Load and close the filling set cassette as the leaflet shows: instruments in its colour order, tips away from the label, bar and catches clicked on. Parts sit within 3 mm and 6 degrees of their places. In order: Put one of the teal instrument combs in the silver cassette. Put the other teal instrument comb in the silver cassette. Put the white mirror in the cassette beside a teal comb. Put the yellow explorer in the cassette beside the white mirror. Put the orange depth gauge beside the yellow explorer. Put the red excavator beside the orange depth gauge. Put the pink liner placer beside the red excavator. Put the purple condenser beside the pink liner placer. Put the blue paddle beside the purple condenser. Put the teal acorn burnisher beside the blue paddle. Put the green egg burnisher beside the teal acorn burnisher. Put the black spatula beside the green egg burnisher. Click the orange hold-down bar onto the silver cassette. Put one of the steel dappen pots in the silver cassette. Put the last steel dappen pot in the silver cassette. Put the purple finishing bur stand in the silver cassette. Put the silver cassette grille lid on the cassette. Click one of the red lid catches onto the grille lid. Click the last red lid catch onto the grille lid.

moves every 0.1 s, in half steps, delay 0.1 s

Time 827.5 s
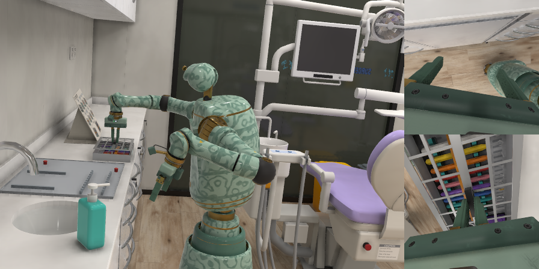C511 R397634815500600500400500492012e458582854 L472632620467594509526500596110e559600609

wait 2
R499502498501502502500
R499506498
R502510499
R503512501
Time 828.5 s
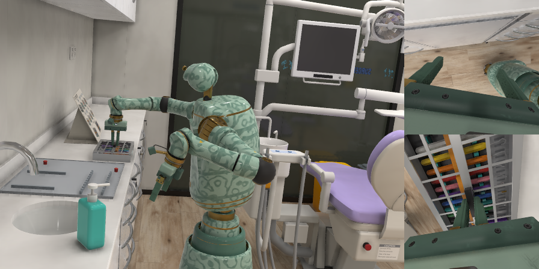C511 R397638815500600501400500492012e458584854 L472632620467594509526500596110e559600609

hold
hold
hold
R503498501502500499514
hold
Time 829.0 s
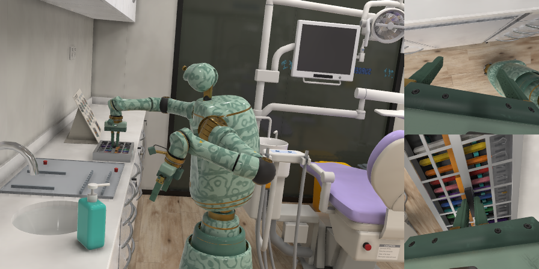C511 R397639815500600500400500492012e458584854 L472632620467594509526500596110e559600609

hold
R500500500
R499480498
R501446497
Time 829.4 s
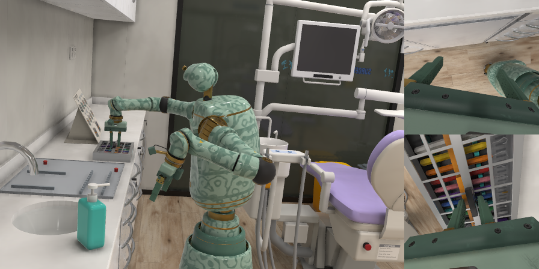C511 R397639815500600501400500492026e458584854 L472632620467594509526500596110e559600609

R505430481498506501500
R510444459500518500500
R514466438500528500500
R516488422500534500500
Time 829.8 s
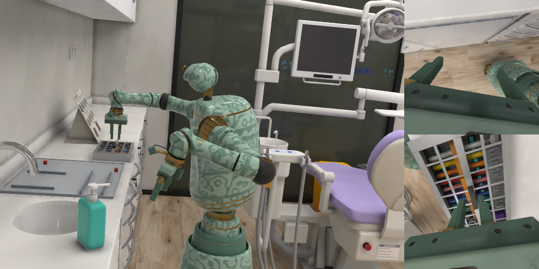C511 R398627810500600501400500498026e457579852 L472632620467594509526500596110e559600609

R520502413500536500512
R520506413500536500500
R519504411499538498500
R519504411499538498500
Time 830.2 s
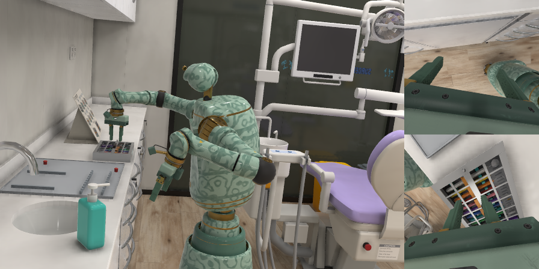C511 R402627793500600501403499523038e451575846 L472632620467594509526500596110e559600609

R519506411500538500500
R522506412498538501500
R520506413498536501500
R520506413500536500500
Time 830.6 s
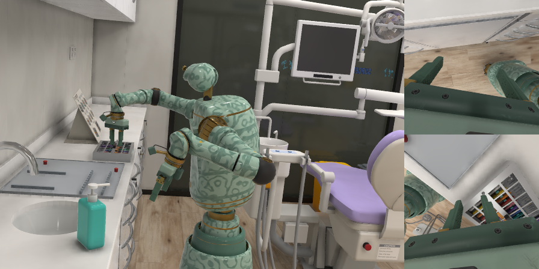C511 R406628774500600501413500549038e443572836 L472632620467594509526500596110e559600609

R519504411500538500500
R519504411498538501500
R520504413498538501500
R518506414498536501500
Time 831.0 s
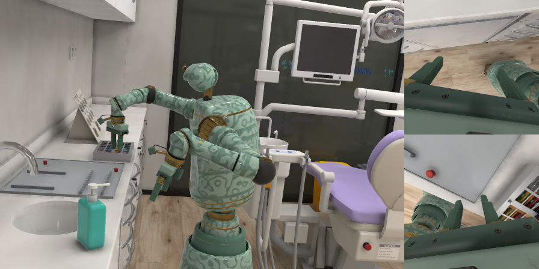C511 R410629755500600501430500571038e437568822 L472632620467594509526500596110e559600609

R518508414498536501500
R518510417498538501500
R515520432500532500500
R511534456500518500500
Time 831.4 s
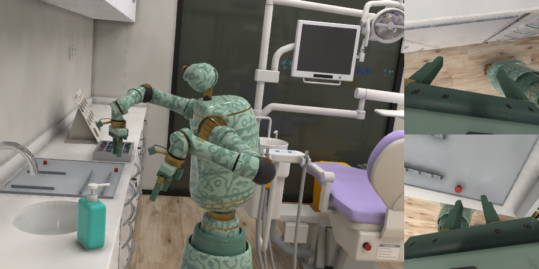C511 R413631737500600500451500587038e434565806 L472632620467594509526500596110e559600609

R505534478
R501518495
R500504500498500501500
hold
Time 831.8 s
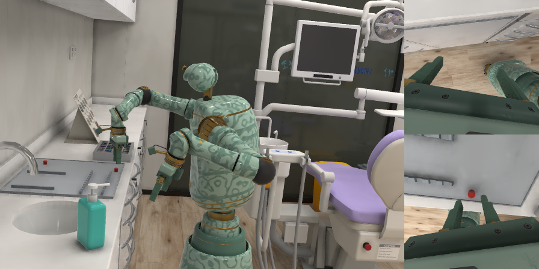C511 R415637731500600501459500591038e433568799 L472632620467594509526500596110e559600609

hold
R498518501
R498538501
R500542500
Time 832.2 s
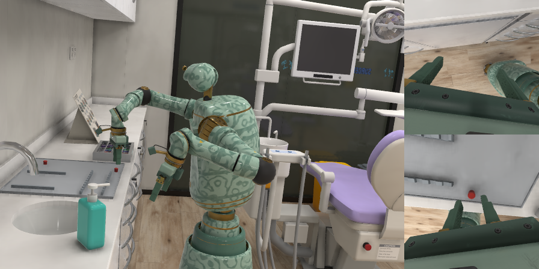C511 R415638731500600500459500591038e433569800 L472632620467594509526500596110e559600609

R500532500
R500518500
R500506500
hold
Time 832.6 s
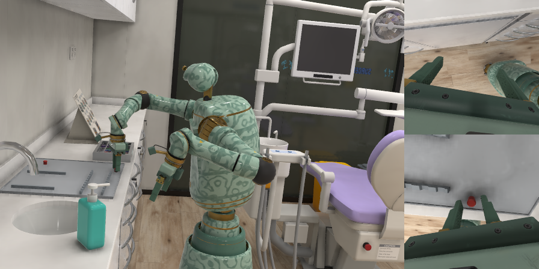C511 R414645731500600500459500591038e432573799 L472632620467594509526500596110e559600609

R501500502500500500462
hold
hold
hold
